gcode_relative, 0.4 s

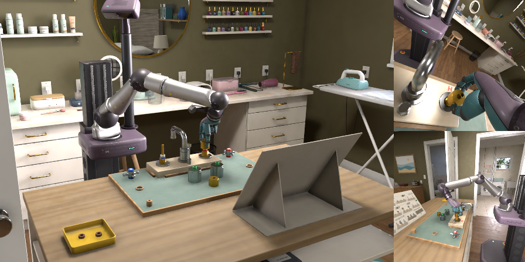R 486 309 114, -1 -3 -100, -97 24 0, 30, tips 15 23 124, 24 68 126, 6 68 125, -10 43 56, -22 42 51. Base. Camera 2002 -533 674, -85 45 -28, 47 89 1

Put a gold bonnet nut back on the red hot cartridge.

G91 G1 X-0.1 Y-0.2 Z-13.0 A1.2 B-0.4 C10.8 S15.1
